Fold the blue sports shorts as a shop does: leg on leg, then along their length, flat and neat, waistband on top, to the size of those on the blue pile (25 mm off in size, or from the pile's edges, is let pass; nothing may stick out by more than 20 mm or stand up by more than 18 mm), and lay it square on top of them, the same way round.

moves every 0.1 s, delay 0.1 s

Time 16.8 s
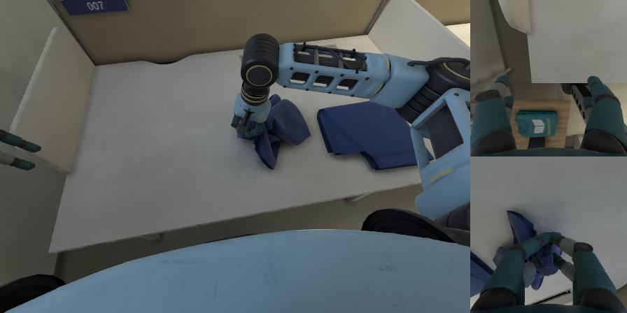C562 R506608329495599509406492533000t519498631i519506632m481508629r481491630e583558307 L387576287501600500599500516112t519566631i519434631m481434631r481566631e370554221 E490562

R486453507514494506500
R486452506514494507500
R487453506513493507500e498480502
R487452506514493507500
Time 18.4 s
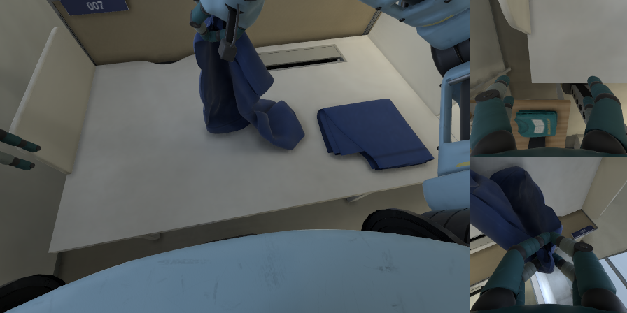C562 R487544340461570560410459489000t519498631i519506632m481508630r481491630e580535308 L387576287500600500599500516112t519566631i519434631m481434631r481566631e370554221 E490562

R489452505516494506500
R490452505515494506500
R490452504515494507500
R492451503516495506500
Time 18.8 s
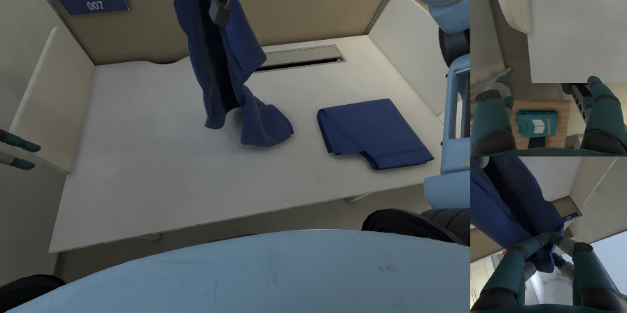C562 R483528342453556568413457475000t519498631i519506632m481508630r481491630e578531308 L387576287501600500599500516112t519566631i519434631m481434631r481566631e370554221 E490562

R493451502516495506500
R496451501516496505500
R497450500515496504500e498485496
R498450499515497504500
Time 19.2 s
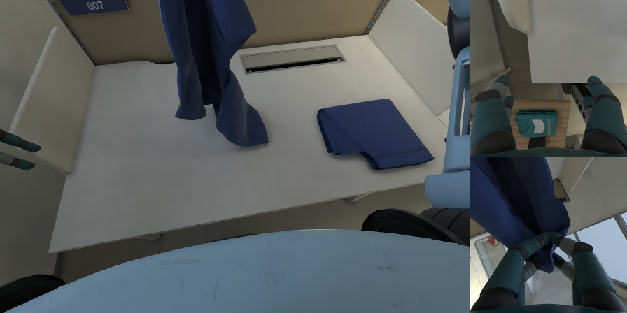C562 R480512343446541573418457463000t519498631i519506632m481508630r481491630e576528307 L387576287501600500599500516112t519566631i519434631m481434631r481566631e370554221 E490562

R499450498516497504500
R499450498516497504500r500537472
R500450498516497504500
R500450498515497504500
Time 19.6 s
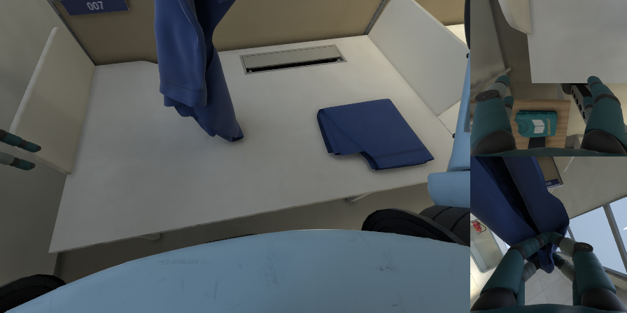C562 R479496343442526577421461453000t519498631i519506632m481508630r481491630e575523306 L387576287501600500599500516112t519566631i519434631m481434631r481566631e370554221 E490562

R500450498515497505500
R499450498516496505500
R499453498515497504500
R500466498511498503500e498492497
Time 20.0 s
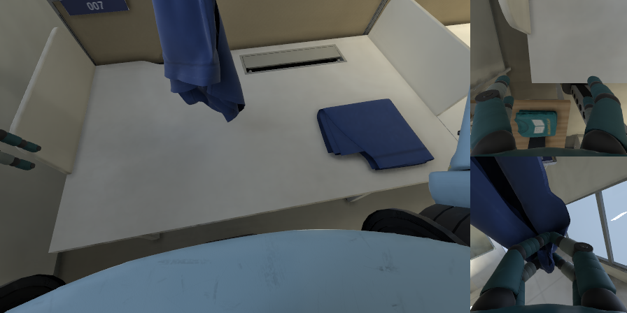C562 R478479343438510578424466444000t519498631i519506632m481509630r481492630e574519305 L387576287501600500599500516112t519566631i519434631m481434631r481566631e370554221 E490562

R501481498
R502493498503499501500
hold
hold
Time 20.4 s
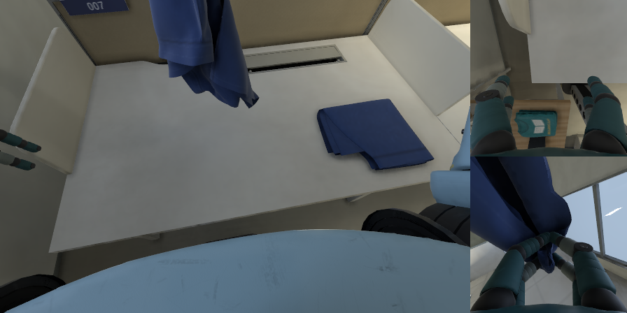C562 R478472343437504578426469441000t519498631i519506632m481509630r481492629e573517304 L387576287501600500599500516112t519566631i519434631m481434631r481566631e370554221 E490562

hold
hold
hold
R502499498
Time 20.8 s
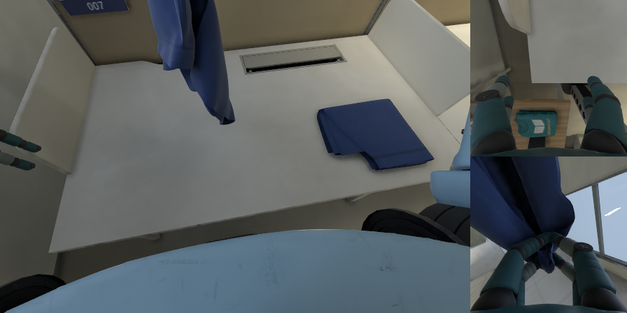C562 R478473343437504577426469441000t519498631i519506632m481509630r481492629e573517304 L387576287501600500599500516112t519566631i519434631m481434631r481566631e370554221 E490562

hold
hold
hold
hold
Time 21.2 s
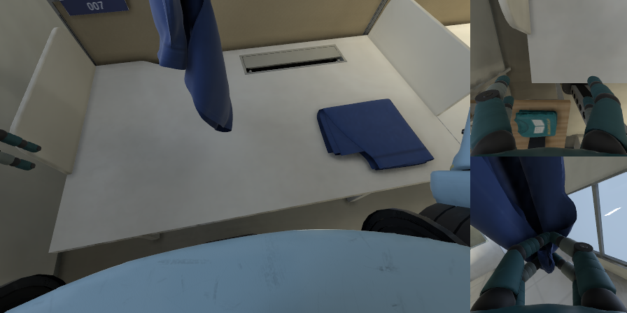C562 R478473343437504577426469441000t519498631i519506632m481509630r481492629e573517304 L387576287501600500599500516112t519566631i519434631m481434631r481566631e370554221 E490562

E500499
E504486
E513458
E523425
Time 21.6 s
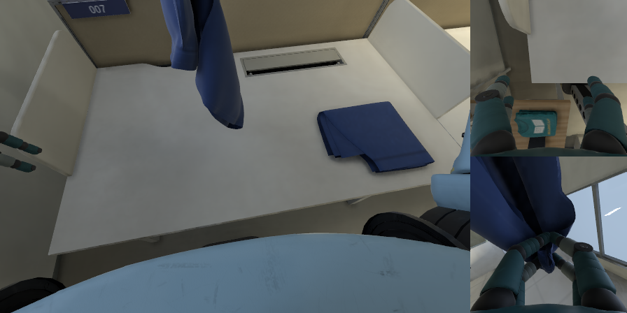C561 R479473343437504578425469441000t519498631i519506632m481509630r481492629e574517303 L387577287501600500599500515112t519566631i519434631m481434631r481566631e370554221 E490561

E531400
E533395
E528411
E518443
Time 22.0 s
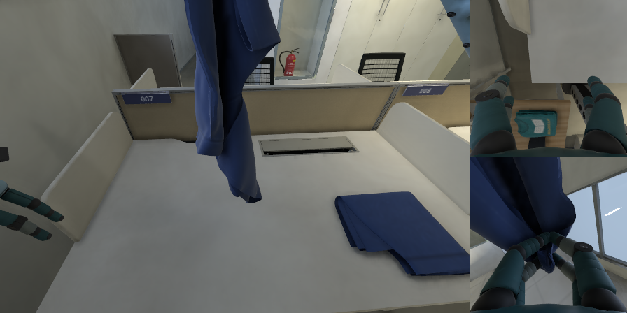C539 R492482339447504585419469451000t519498631i519506632m481509630r481492629e582526288 L395585295500600500600500503112t519566631i519434631m481434631r481566631e369563231 E497538

hold
hold
hold
hold
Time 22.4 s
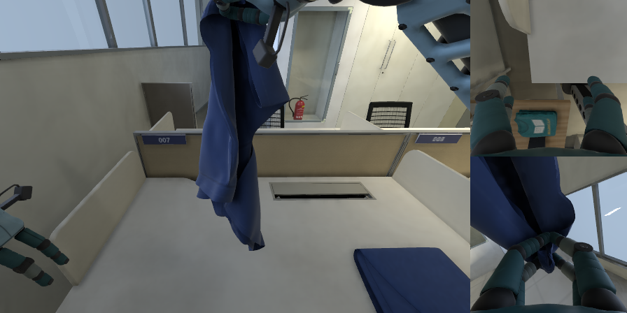C530 R497485338451504587417469455000t519498631i519506632m481509630r481492629e585530283 L398589298500600500600500499112t519566631i519434631m481434631r481566631e370567236 E500530

hold
hold
hold
hold
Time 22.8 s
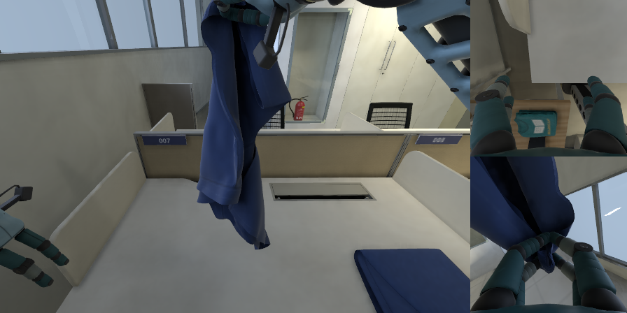C530 R497485338451504587417469455000t519498631i519506632m481509630r481492629e585530283 L398589298500600499600500498112t519566631i519434631m481434631r481566631e370567236 E500530

hold
hold
hold
hold
